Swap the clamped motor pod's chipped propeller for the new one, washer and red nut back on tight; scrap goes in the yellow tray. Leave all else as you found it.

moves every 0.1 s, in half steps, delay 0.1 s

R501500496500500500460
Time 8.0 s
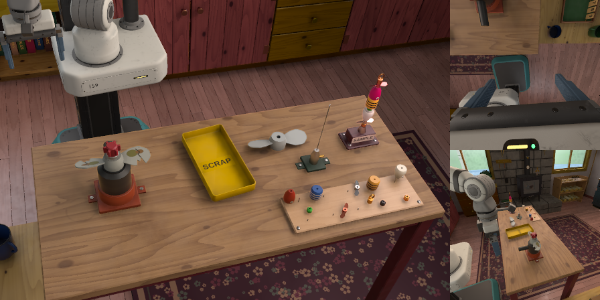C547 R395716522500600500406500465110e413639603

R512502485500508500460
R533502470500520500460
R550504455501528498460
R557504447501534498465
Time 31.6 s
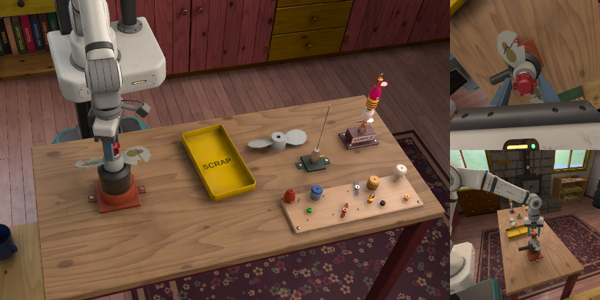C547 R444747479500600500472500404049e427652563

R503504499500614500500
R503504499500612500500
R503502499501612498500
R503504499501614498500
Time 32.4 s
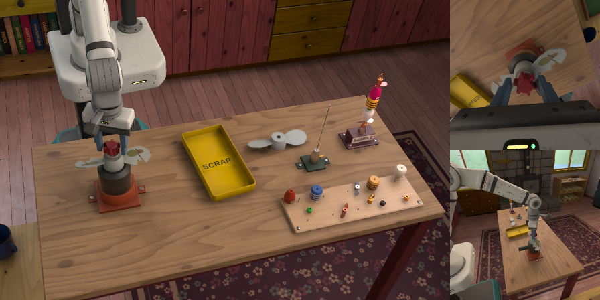C547 R444748479500600500407500537049e427652563

R503504497500614500500
R503504499500614500500
R503504499501614498500
R503502499501614498500
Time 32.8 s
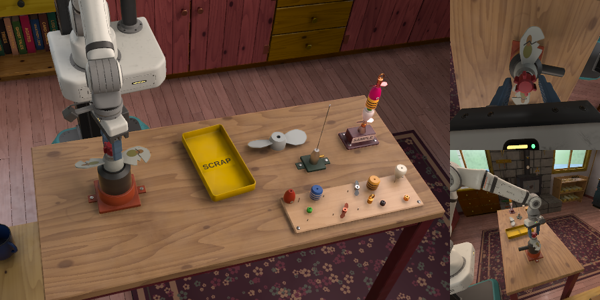C547 R444747479500600500465500594049e427652563

R503504499500612500500
R504504500502602501500
R503504499500584500500
R503504499500556500500
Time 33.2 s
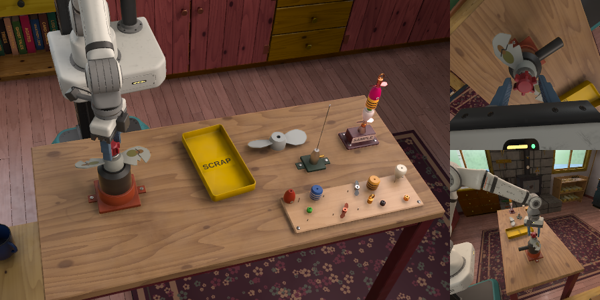C547 R444748479500600500537500593049e427652563

R503502499500524500500
R503502499500506500500
hold
R503504499500500500460
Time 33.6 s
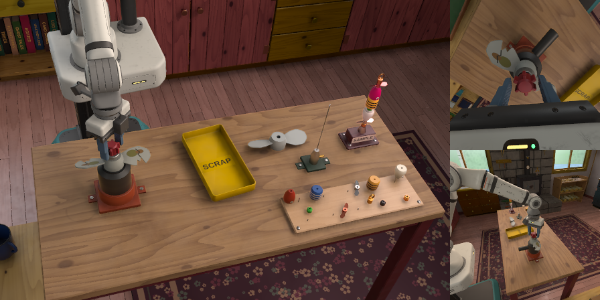C547 R444747479500600500548500588049e427652563

R504504500500498500460
R504504500500500500460
R503504499500500500460
R503502499502500501461
hold
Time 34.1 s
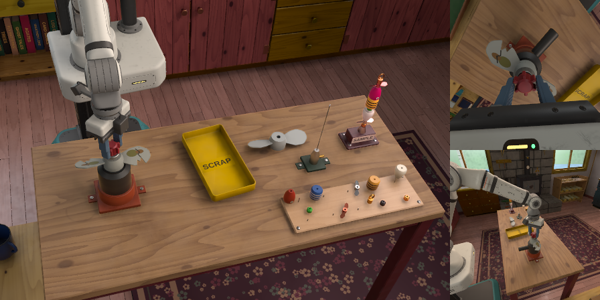C547 R444748479500600500547500588038e427652563

R503502499500476500500
R503502499500432500500
R503502499499402502500
R503502499499392502500
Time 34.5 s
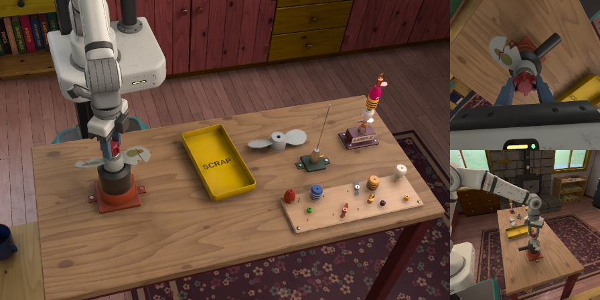C547 R444748479500600500517500599038e427652563

R503502499499392502500
R503502497499390502500
R503502497499390502500
R503502497499390502500
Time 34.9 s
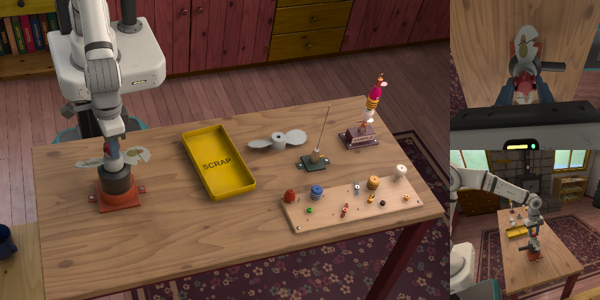C547 R444748479501600501441500581038e427652562

R503502497497390501500
R503502497497390501500
R503502497497390501500
R503502497497390501500
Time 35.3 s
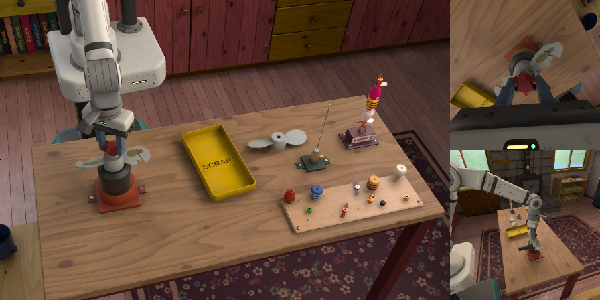C547 R444747479500600501401500514038e427652562

R503502497497392501500
R505502498497392501500
R505502498497390501500
R505502498498390499500
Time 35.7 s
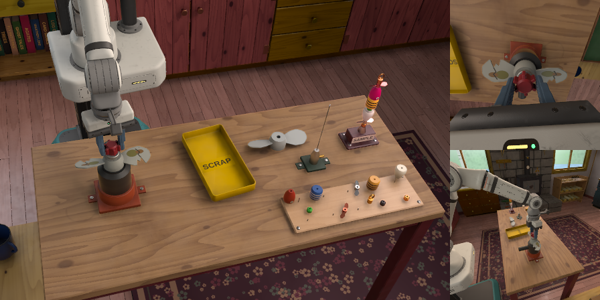C547 R444747479500600501421501438038e427652562

R505502498498390499500
R505502498498390499500
R505502498498390499500
R505502498498390499500
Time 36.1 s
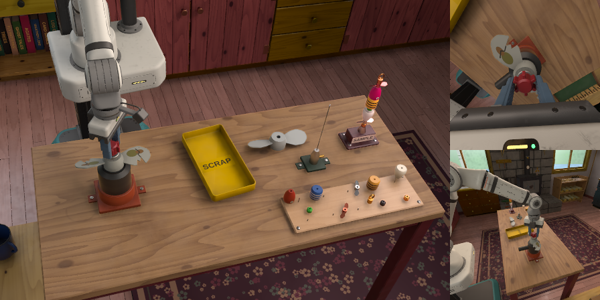C547 R444747479499600501490501400038e427652562

R505502498498390499500
R505502498498390499500
R505502498498390499500
R505502498498390499500
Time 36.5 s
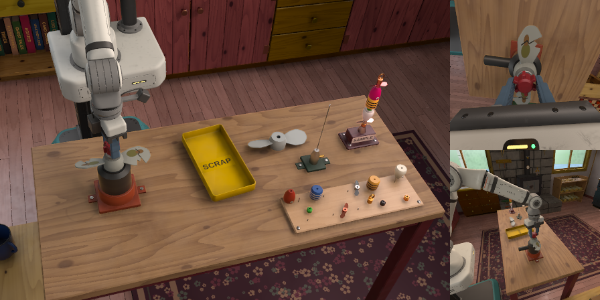C547 R444747479499600501565501424038e427652562

R505502498501392498500
R504502500500392500500
R504502500498414499500
R504502500501456498500
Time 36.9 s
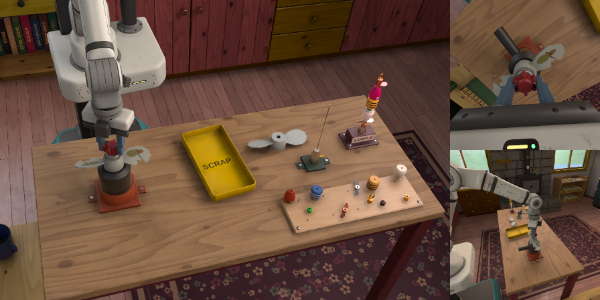C547 R444747479499600500600501492038e427652563

hold
hold
hold
R504502500500500500511
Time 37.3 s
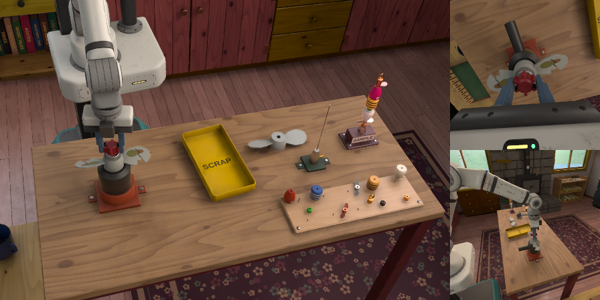C547 R444747479500600500600500503038e427652563

hold
hold
hold
R503506499501526498500
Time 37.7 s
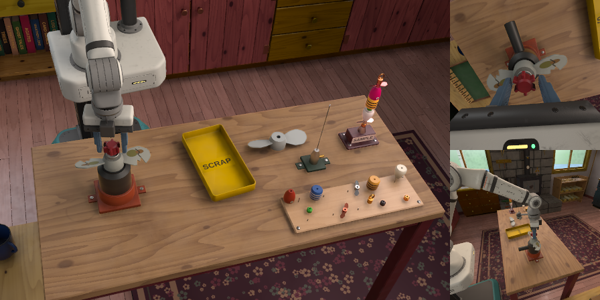C547 R444747479500600500600500503049e427652563

R503504499501570498500
R503504499500602500500
R503504499500612500500
R503504499500612500500
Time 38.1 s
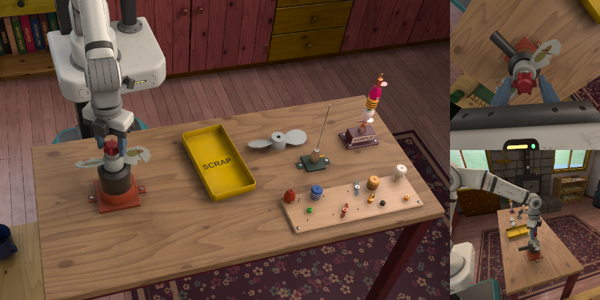C547 R444747479500600500582500443049e427652563

R503502499500614500500
R503502499500614500500
R504504500501614498500
R503504499501612498500
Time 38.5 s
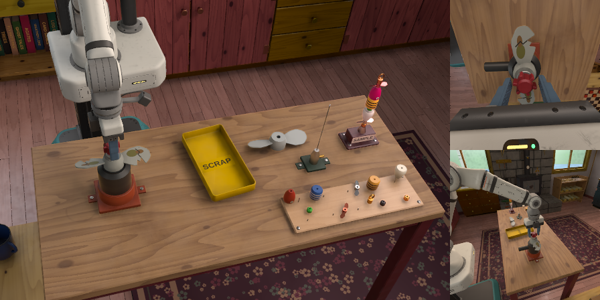C547 R444747479500600500513500401049e427652563

R503504499502612501500
R503502499502614501500
R505504498500614500500
R503504499500614500500
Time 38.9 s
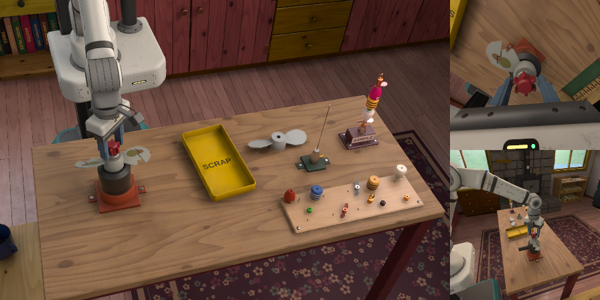C547 R444747479500600500435500424049e427652563

R503504499501612498500
R503502499501612498500
R503502499500614500500
R504504500500614500500
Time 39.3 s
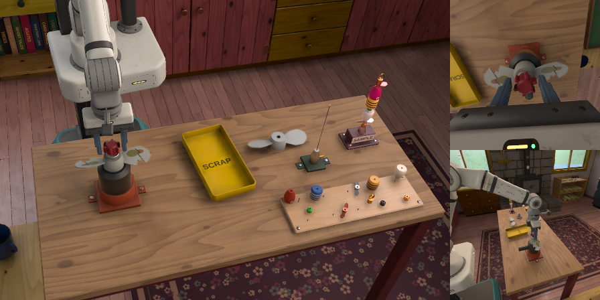C547 R444747479500600500400500496049e427652563

R504504500501614498500
R503504499501614498500
R503502499500614500500
R503504499502612501500
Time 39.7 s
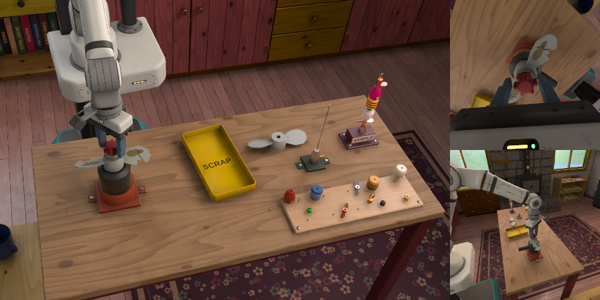C547 R444747479500600500431500572049e427652563

R503504499501612498500
R503504499501614498500
R503502499500614500500
R503502499500602500500
